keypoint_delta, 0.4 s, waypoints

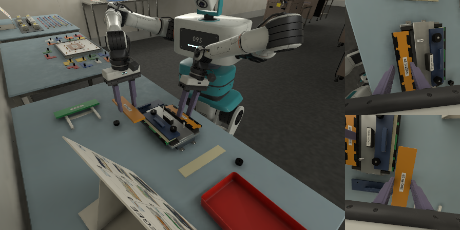R -184 447 679, 0 100 0, -80 0 -60, 49. L 50 509 712, -28 94 -21, -75 -35 -56, 47. Base. Camera 1404, 0 59 81, 100 0 0

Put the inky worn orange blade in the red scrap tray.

R500499500495501496505501503 L490500492490495491513505509 B500500500
